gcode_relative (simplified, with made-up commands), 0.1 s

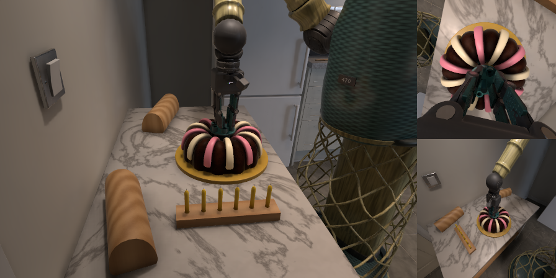R 595 -99 141, 1 -1 -100, 96 -27 1, 24. Base. Camera 1012 528 462, -45 -77 -46, -87 49 2

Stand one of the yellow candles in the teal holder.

G91 G1 X0.7 Y2.6 Z17.0 A0.0 B0.0 C0.0 S21.4
